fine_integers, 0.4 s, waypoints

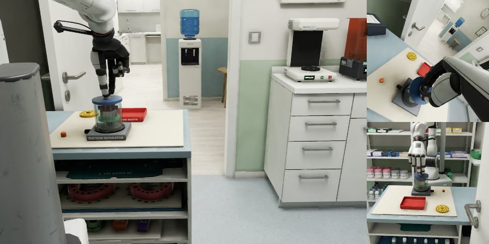R 534 -213 167, -1 0 -100, 96 -27 -1, 24, tips 21 41 177, 34 87 179, 9 86 178, -14 58 94, -30 56 85. Base. Camera -517 -143 397, 90 -29 -32, -31 -95 -1
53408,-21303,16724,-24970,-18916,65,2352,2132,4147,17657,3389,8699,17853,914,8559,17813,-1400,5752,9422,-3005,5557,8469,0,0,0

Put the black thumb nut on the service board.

53443,-21286,17000,-24992,-18885,57,643,2233,4979,17465,3291,8104,17656,822,8019,17596,-1394,5745,8754,-2926,5665,7825,-3,-10,-2
